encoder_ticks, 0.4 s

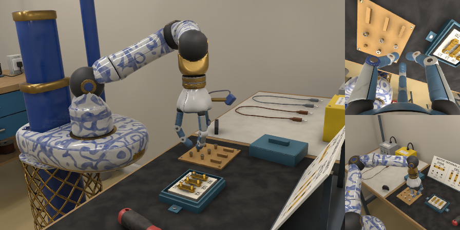R joints -53 67 -95 108 66 87 40, 486 -24 66, 1 -1 -100, -9 -100 0, 19, tips 0 -18 147, 15 9 146, -15 9 146. Torso joints 425. Base. Camera 900 -715 402, -55 78 -31, 83 56 -5
1442,2805,970,3280,2803,3032,2504,19,0,-18,147,15,9,146,-15,9,146,425,0,0,2048

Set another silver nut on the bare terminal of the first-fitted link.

1320,2726,1000,3344,2744,2954,2020,19,0,-18,147,15,9,146,-14,9,146,424,0,0,2048
